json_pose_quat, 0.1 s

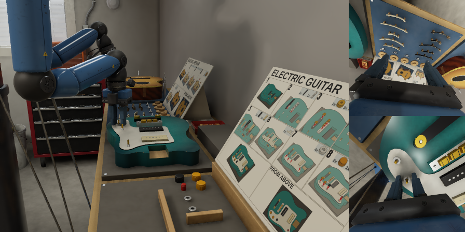R 294 -24 940, 0 0 -100, 82 -58 0, 27. L 352 286 1056, 37 0 -93, 0 100 0, 94. Base. Camera 151 -1036 1260, 32 90 -28, 94 -33 1
{"right": {"position": [0.294, -0.024, 0.940], "rotation": [0.002, 0.888, 0.459, 0.000], "gripper": 0.027}, "left": {"position": [0.352, 0.286, 1.056], "rotation": [0.190, 0.001, 0.982, -0.001], "gripper": 0.094}, "base": [0.000, 0.000, 0.000]}

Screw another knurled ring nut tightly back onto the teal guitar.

{"right": {"position": [0.294, -0.024, 0.944], "rotation": [0.002, 0.889, 0.458, 0.000]}}
